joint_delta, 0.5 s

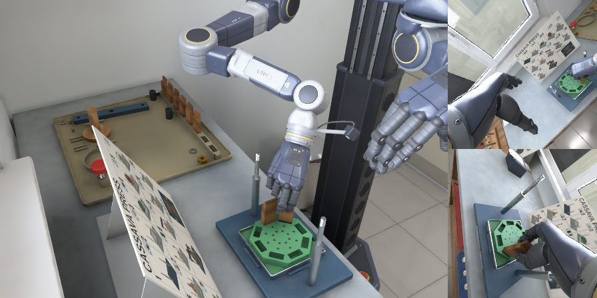R joints -8 79 -99 91 39 -78 73, 414 146 106, 10 -13 -99, 85 53 2, 9, tips 14 33 124, 23 57 125, 7 57 125, -10 43 56, -22 42 51. L joints 72 87 -42 88 94 -102 -12, 446 373 392, 0 0 -100, -88 48 0, 96, tips 15 12 123, 21 -106 124, 4 -106 125, -13 -107 122, -28 -104 102. Torso joints 606. Base. Camera 944 539 725, -54 -61 -59, -75 67 -1

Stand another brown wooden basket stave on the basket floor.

R500480486490478513508491t501514495i499494498m499493497r500499501l501500500 B500500500
